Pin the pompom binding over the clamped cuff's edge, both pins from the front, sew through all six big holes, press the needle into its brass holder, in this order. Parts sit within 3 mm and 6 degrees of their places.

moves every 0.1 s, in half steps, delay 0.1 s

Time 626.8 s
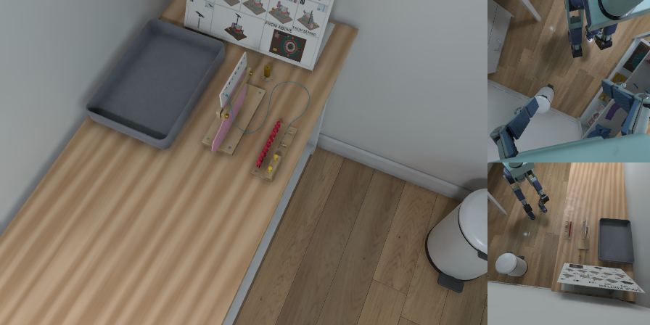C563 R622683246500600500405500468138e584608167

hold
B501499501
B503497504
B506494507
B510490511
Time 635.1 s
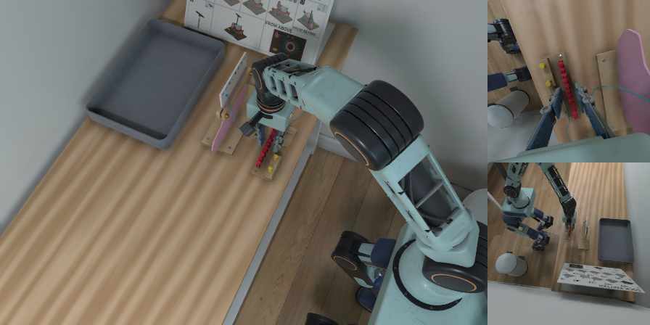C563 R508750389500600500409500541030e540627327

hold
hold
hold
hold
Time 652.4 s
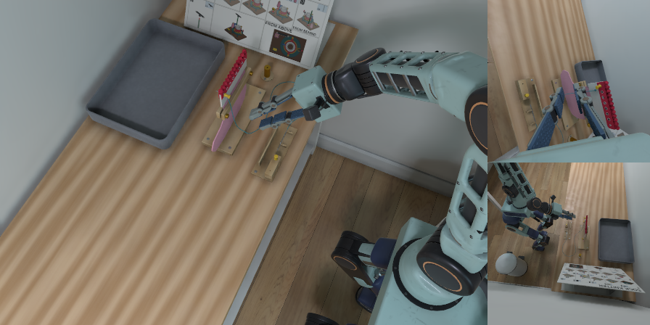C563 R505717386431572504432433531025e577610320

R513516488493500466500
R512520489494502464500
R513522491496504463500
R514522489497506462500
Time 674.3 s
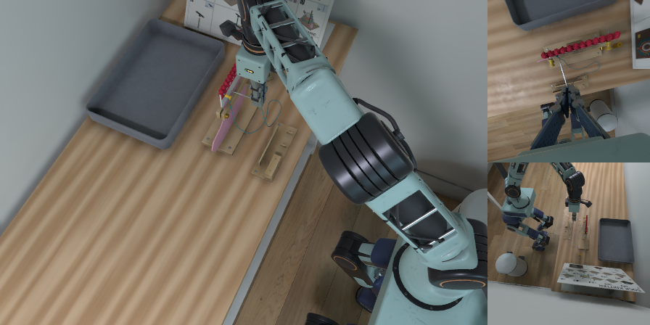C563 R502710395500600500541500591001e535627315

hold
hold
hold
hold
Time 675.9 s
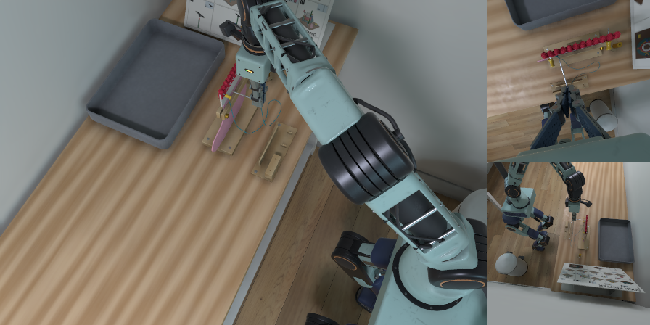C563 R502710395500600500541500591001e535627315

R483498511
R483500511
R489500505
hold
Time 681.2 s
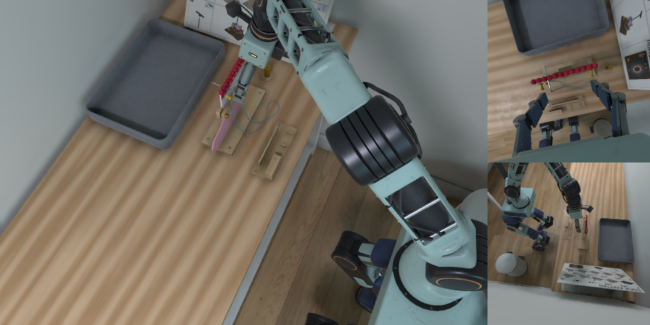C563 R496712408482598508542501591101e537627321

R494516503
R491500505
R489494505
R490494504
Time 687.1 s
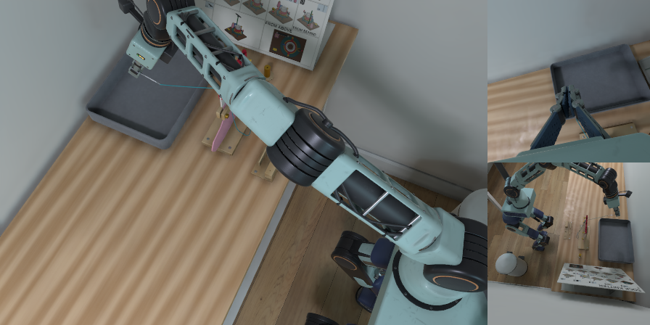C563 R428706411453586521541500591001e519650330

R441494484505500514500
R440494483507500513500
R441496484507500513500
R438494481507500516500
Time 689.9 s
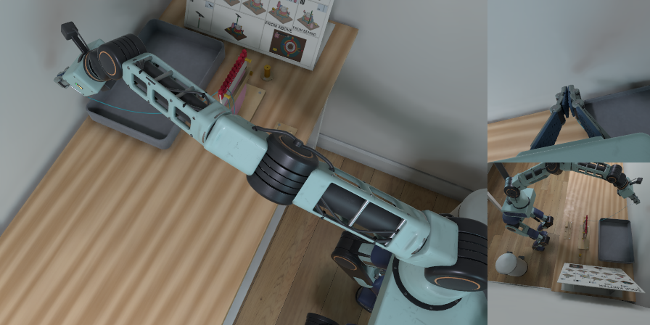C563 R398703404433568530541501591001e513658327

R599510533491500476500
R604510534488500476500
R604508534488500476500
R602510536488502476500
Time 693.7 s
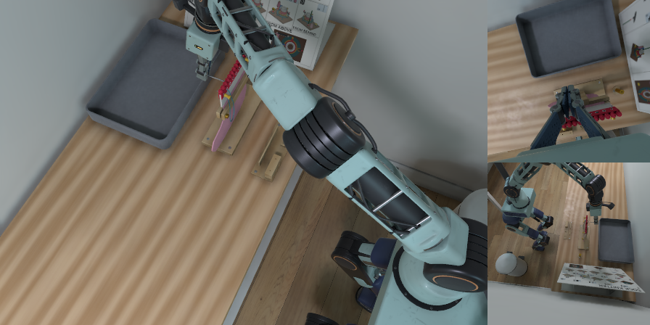C563 R470710413482598508541500591001e526641330

hold
hold
R504500499
R510500496
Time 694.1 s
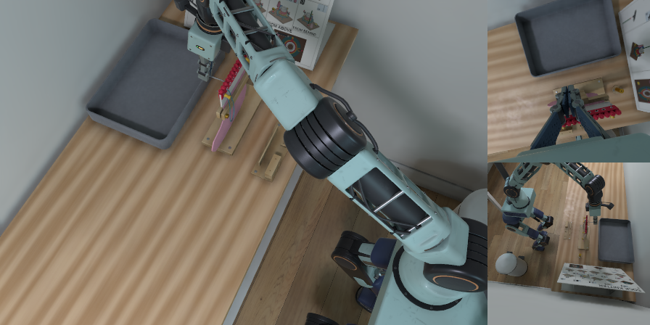C563 R471710413482598508541500591001e526641330

R511498495
R511500495
R511500495
R511500495
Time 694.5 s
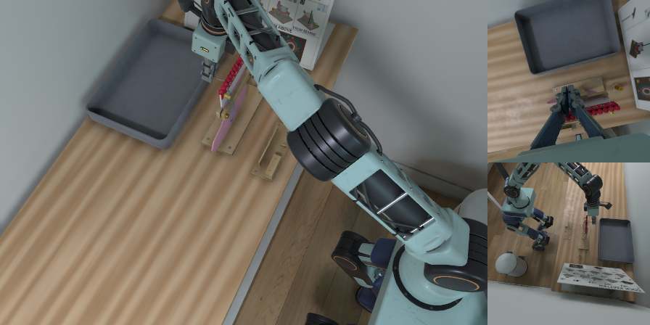C563 R473710412482598509541500591001e527638328

R511500495
R511500495
R511500495
R511500495
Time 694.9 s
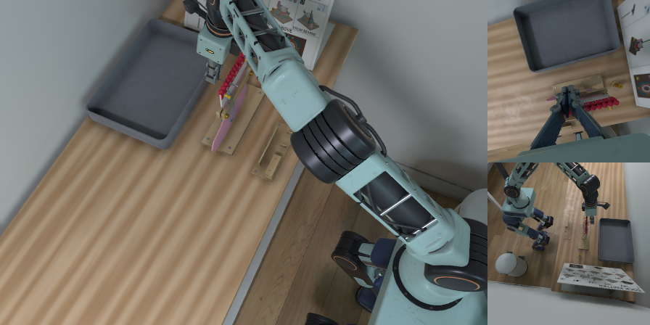C563 R476710411482598509541500591001e528637326

R511500495
R510500496
hold
R500500500500500500510
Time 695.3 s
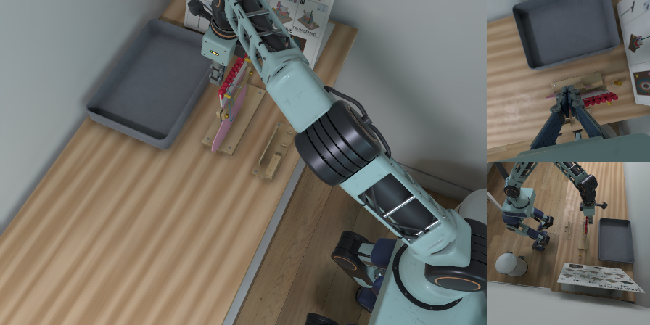C563 R478710410482598509541500591001e529635325

hold
hold
hold
R500496500
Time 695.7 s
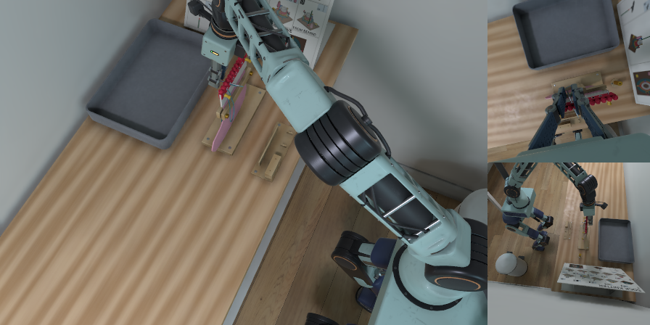C563 R478710410482598509541500591016e529635325

R499480501
R501460501
R517450492
R537454484499500501511
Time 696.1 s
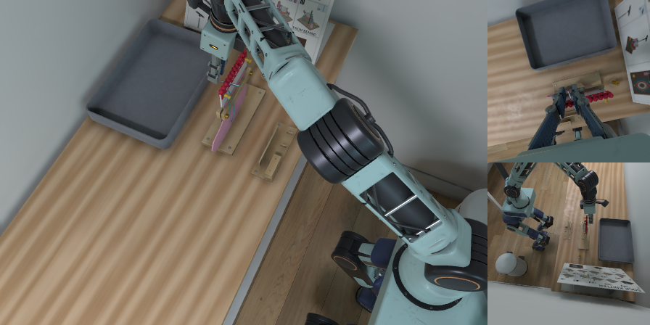C563 R479703409482598509541500591016e531633325

R557474476
R566500471e532464459
R553526475e521478467
R527544485e506492483
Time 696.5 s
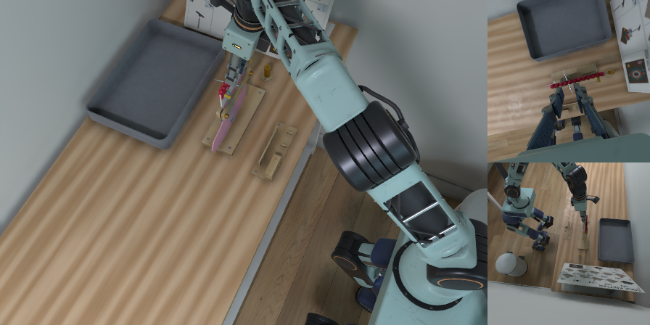C563 R491702404481598508541500591027e538626317

R510550496
R503544500
R500524500
R500510500
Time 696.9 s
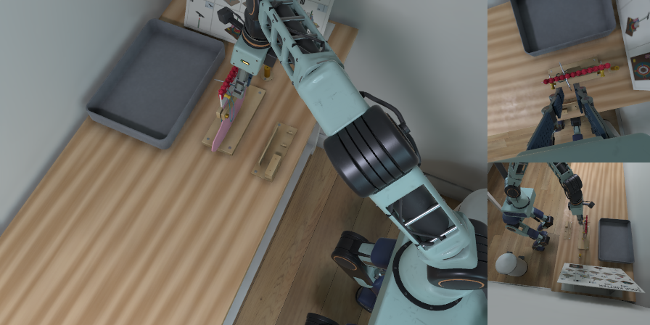C563 R492710403481598508541500591027e537626317

hold
hold
R500500500500500500473
hold
hold
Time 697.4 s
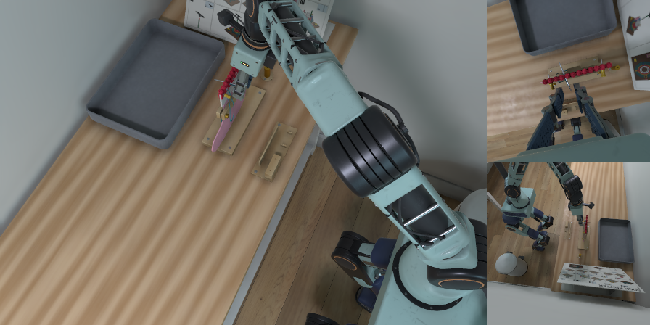C563 R492711403481598508541500591020e537627317

hold
hold
hold
hold
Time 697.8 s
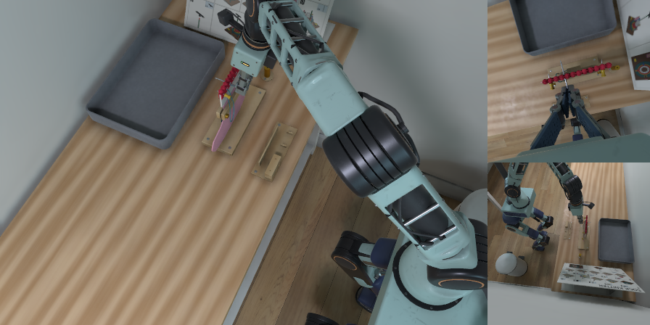C563 R492711403481598508541500591001e537626317

R501498499500500497500
R506498497
R513500493
R520500489
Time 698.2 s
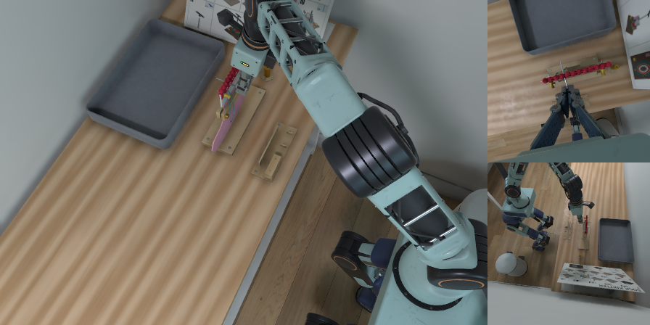C563 R494710403483598508541500591001e537626316

R523500489
R523500489
R523500489
R523500489
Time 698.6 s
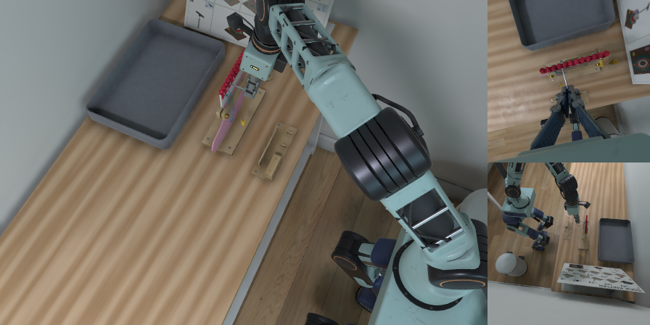C563 R499710400482598508541500591001e541623314

R529502487
R533500485
R543500482
R550500478
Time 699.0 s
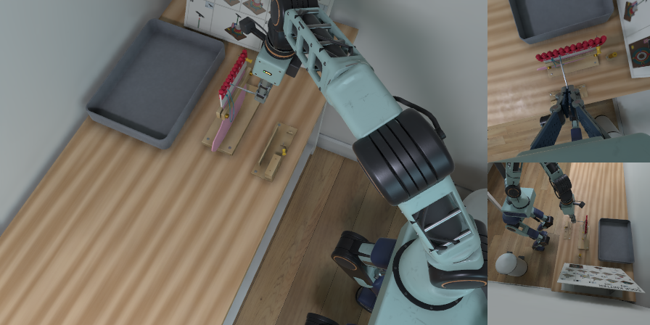C563 R506710397482598508541500591001e547619311

R555500476
R556502481
R556502483
R557502488
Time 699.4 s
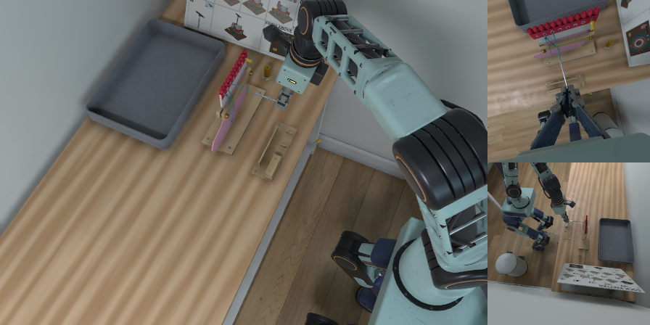C563 R518711393482598509541500591001e558614308

R557502490
R557502493
R558500492
R560500493
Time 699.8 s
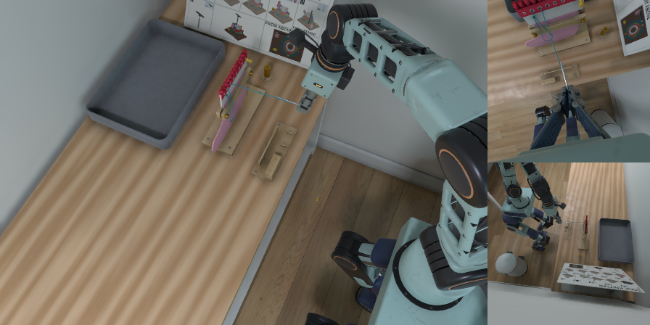C563 R531711391482598509541499591001e570610307

R558502495e557490502
R558502495e548492499
R558502495e516496488
R558502495e487502477
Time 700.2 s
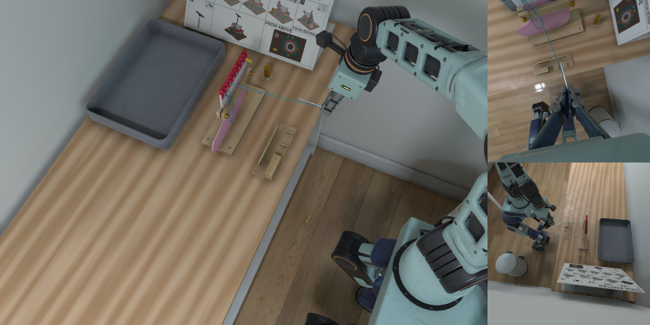C563 R544711390482598508541500591001e579608306

R558502495
R560502493
R558500495
R553500495
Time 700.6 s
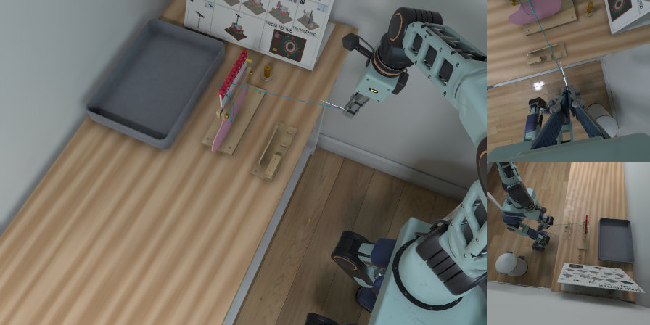C563 R557711389482598509541499591001e574609302

R538502497
R528502498
R526502498
R526500498499500501500
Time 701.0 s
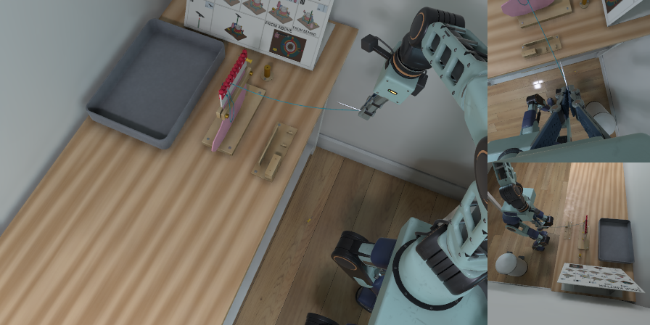C563 R564712388482598509541499591001e574609301

R521500499
R518500499
R511500498
R504500499
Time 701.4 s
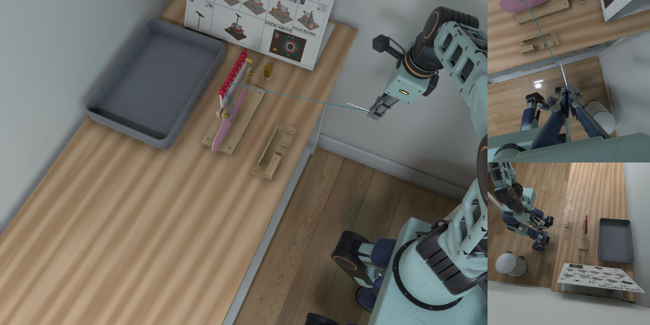C563 R568712388482598508541500591001e574609302

hold
hold
hold
hold
R481500504e507498502
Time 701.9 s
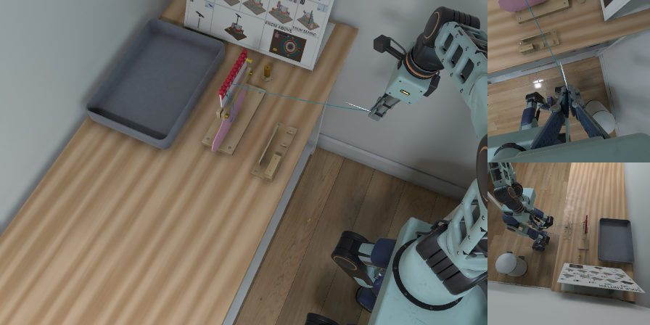C563 R568712388482598508541500591001e574609302

R457498507e510498505
R432498512e511498509
R416498513e521496519
R419498513e533496529
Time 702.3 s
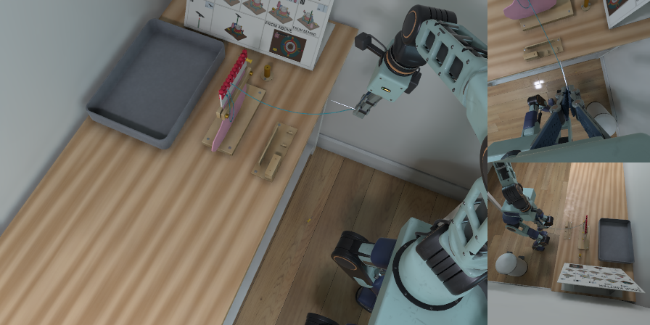C563 R554711390483598508541500591001e577609304

R429500512e555496541
R436498511e593500564
R435496512501500501500e594506577
R432498512
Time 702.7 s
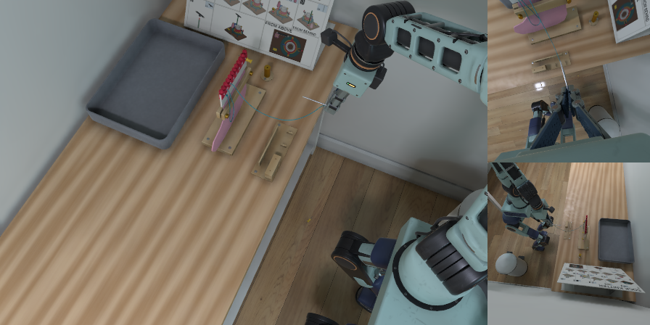C563 R540711392482598508541500591001e594609317

R429502512
R420500517
R410498521
R404500527
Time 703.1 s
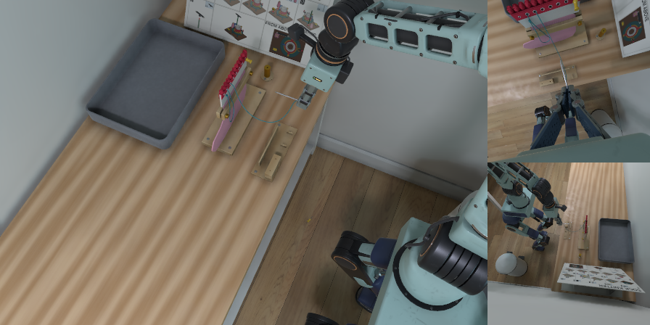C563 R523710396483598508541500591001e597613335

R409500528
R426500526
R448500518501500501500
R474500511
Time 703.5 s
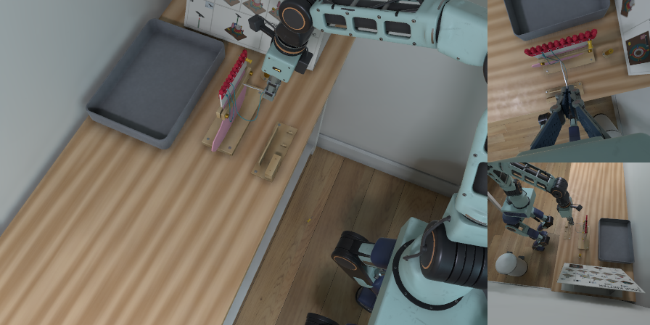C563 R506711401483598508541500591001e590620349

hold
R500498500
hold
hold
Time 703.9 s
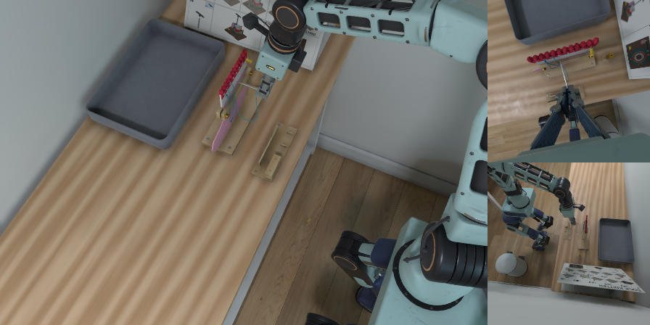C563 R505711402482598508542500591001e589620350

hold
hold
hold
hold
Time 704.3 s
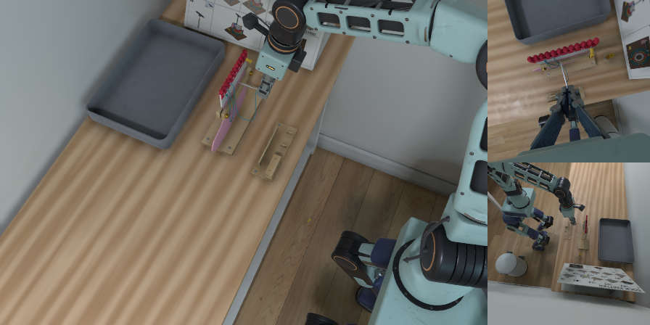C563 R505711402482598508541500591001e589620350

hold
hold
hold
hold
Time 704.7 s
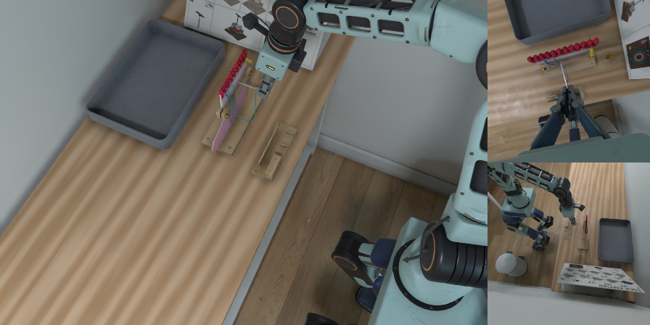C563 R505711402482598508541500591001e589620350

hold
hold
hold
hold
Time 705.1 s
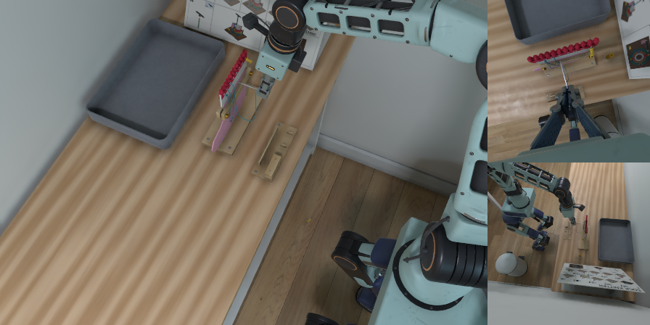C563 R505711402482598508541500591001e589620350

hold
hold
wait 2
R494496505
R490494510
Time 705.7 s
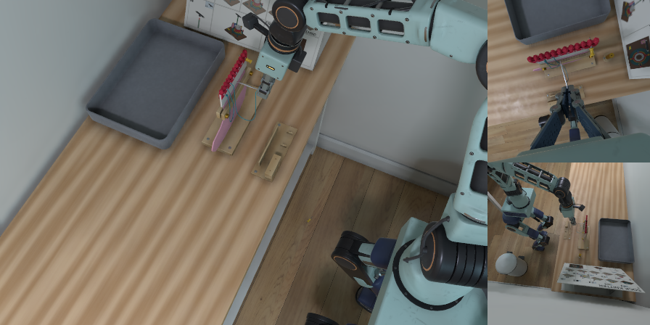C563 R505710402482598508541500591001e589620350

R486496511e483504505
R484498509e480504502
R489498505
hold
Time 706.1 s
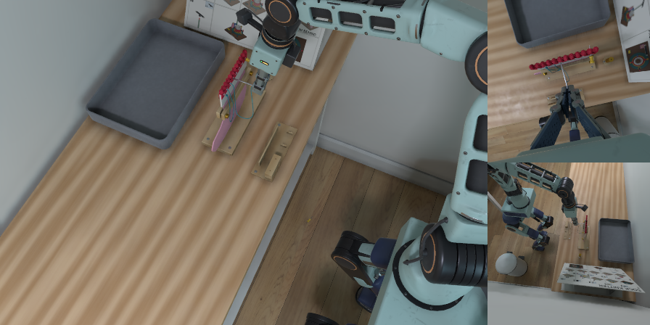C563 R502710404482598508541500591001e586621351

R500500500
hold
hold
hold
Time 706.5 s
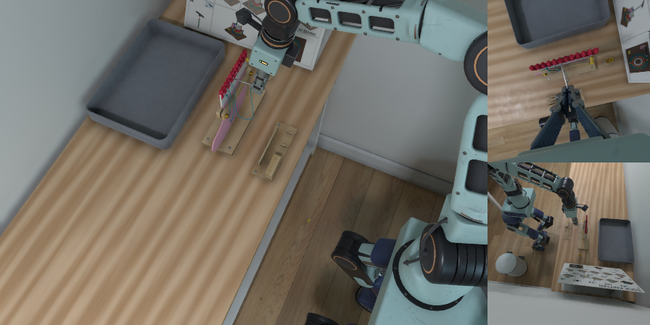C563 R502710404482598508541500591001e586621351

hold
hold
hold
hold
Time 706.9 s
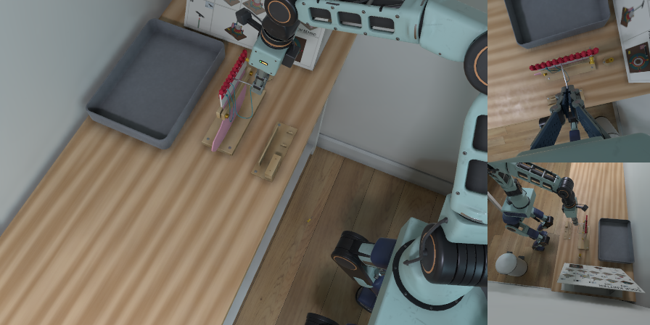C563 R502710404482598508541500591001e586621351

hold
hold
hold
hold
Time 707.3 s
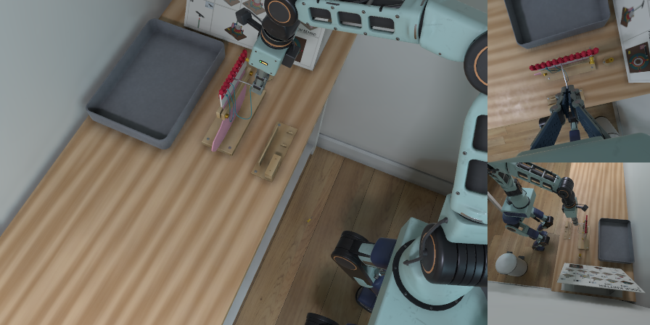C563 R502710404482598508541500591001e586621351

hold
hold
hold
hold
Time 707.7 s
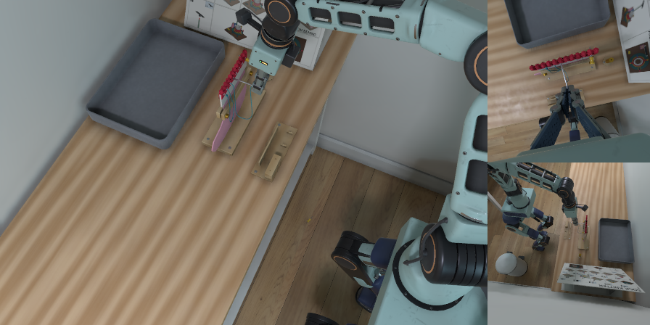C563 R502710404482598508541500591001e586621351

hold
hold
hold
hold
hold
